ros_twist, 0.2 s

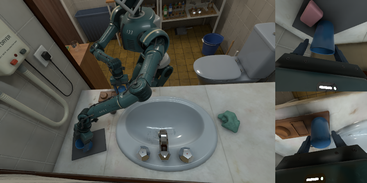R 322 206 77, 14 23 -96, -87 49 -1, 68. L 681 391 76, 60 18 -78, -28 96 0, 80. Base. Camera 399 752 787, -19 -55 -81, -85 50 -15

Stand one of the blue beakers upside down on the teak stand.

right_twist: {linear: {x: 0.000, y: 0.000, z: 0.000}, angular: {x: 0.00, y: 0.00, z: 0.00}}
right_gripper: {position: 0.078}
left_twist: {linear: {x: 0.000, y: -0.001, z: -0.002}, angular: {x: 0.00, y: 0.00, z: 0.00}}
left_gripper: {position: 0.078}
cmd_vel: {linear: {x: 0.000, y: 0.000}, angular: {z: 0.00}}
